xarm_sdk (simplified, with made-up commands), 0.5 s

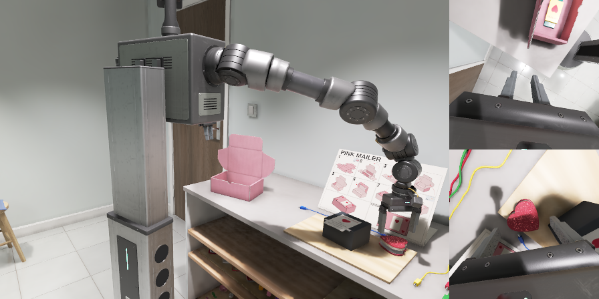R 363 -735 84, 0 0 -100, -66 75 1, 103. L 570 231 257, 2 -17 -98, -100 -4 -1, 30. Base. Camera -690 -746 542, 80 55 -22, 57 -82 2
right.set_servo_cartesian([363.4, -735.2, 84.1, 179.7, 0.0, -139.0])
right.set_gripper_position(795)
left.set_servo_cartesian([569.7, 230.6, 256.7, -179.5, -10.0, -87.7])
left.set_gripper_position(228)
base.move(0.0, 0.0, 0.0)

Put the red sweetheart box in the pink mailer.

right.set_servo_cartesian([361.6, -738.9, 65.5, 180.2, -0.1, -137.3])
left.set_servo_cartesian([570.0, 230.7, 256.5, -179.5, -10.0, -87.7])
base.move(-0.1, 0.0, 0.0)
